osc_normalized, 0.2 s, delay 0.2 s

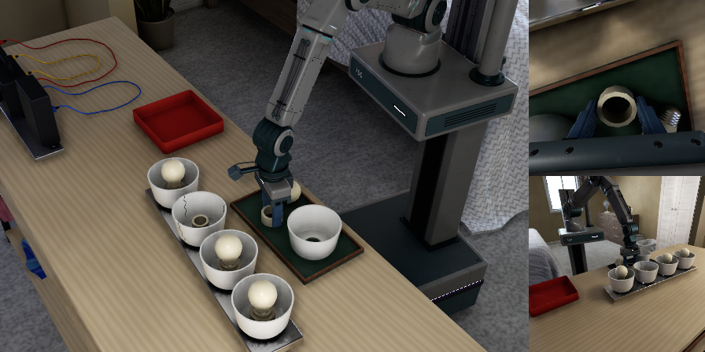R 575 231 26, 1 1 -100, -7 -100 -1, 51. Camera 1050 1221 1087, -32 -69 -65, -91 42 0

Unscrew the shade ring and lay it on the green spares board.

[-0.001, 0.000, -0.004, 0.000, 0.000, 0.000, -0.17]
